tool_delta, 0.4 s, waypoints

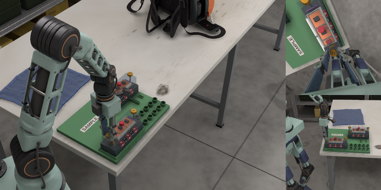R -129 1079 1021, 0 100 0, 70 0 -71, 29. Base. Camera 2066, 0 66 75, 100 0 0

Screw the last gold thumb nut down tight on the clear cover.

R500501499500500501487 B500500500
